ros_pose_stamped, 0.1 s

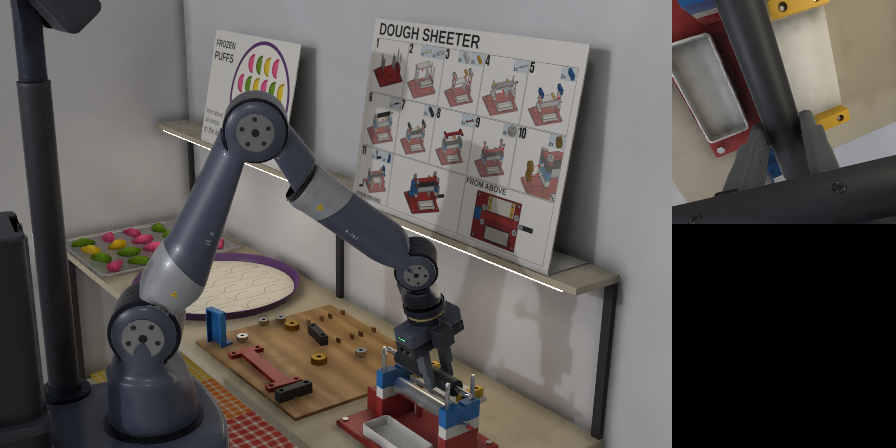R 521 -138 944, 25 5 -97, 95 17 26, 29. Base. Camera -227 -1352 1669, 40 87 -31, 91 -42 0
pose: {position: {x: 0.5209, y: -0.1384, z: 0.9436}, orientation: {x: 0.635, y: 0.761, z: 0.103, w: 0.081}}
gripper: {position: 0.0293}
base: {forward: 0.0000, left: 0.0000, turn_left: 0.000}

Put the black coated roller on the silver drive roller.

pose: {position: {x: 0.5205, y: -0.1383, z: 0.9401}, orientation: {x: 0.635, y: 0.761, z: 0.107, w: 0.080}}
gripper: {position: 0.0203}
base: {forward: 0.0000, left: 0.0001, turn_left: 0.000}
